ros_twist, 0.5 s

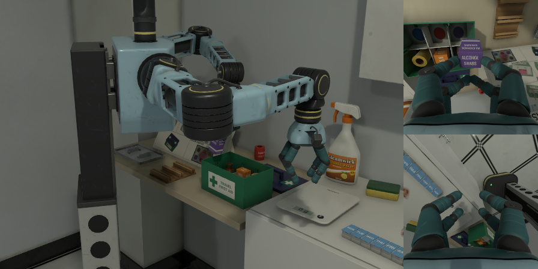R 376 -372 251, 0 0 -100, -99 17 0, 29, tips 19 -23 131, 19 23 131, -19 23 131, -19 -23 131. L 327 143 202, -4 21 -98, -41 89 21, 33, tips 19 24 130, 19 -25 131, -19 -6 125, -19 6 125. Base. Camera -83 -1276 669, 22 93 -31, 97 -23 0

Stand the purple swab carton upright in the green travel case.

right_twist: {linear: {x: -0.001, y: 0.001, z: 0.001}, angular: {x: 0.00, y: 0.00, z: 0.00}}
right_gripper: {position: 0.029}
right_thumb: {thumb_x: 0.000, thumb_y: 0.000, thumb_z: 0.000}
right_index: {index_x: 0.000, index_y: 0.000, index_z: 0.000}
right_middle: {middle_x: 0.000, middle_y: 0.000, middle_z: 0.000}
right_ring: {ring_x: 0.000, ring_y: 0.000, ring_z: 0.000}
left_twist: {linear: {x: -0.008, y: -0.024, z: -0.007}, angular: {x: 0.05, y: -0.11, z: 0.00}}
left_gripper: {position: 0.018}
left_thumb: {thumb_x: 0.000, thumb_y: 0.009, thumb_z: 0.004}
left_index: {index_x: 0.000, index_y: -0.011, index_z: 0.006}
left_middle: {middle_x: 0.000, middle_y: -0.009, middle_z: 0.005}
left_ring: {ring_x: 0.000, ring_y: 0.008, ring_z: 0.005}
cmd_vel: {linear: {x: 0.000, y: 0.000}, angular: {z: 0.000}}
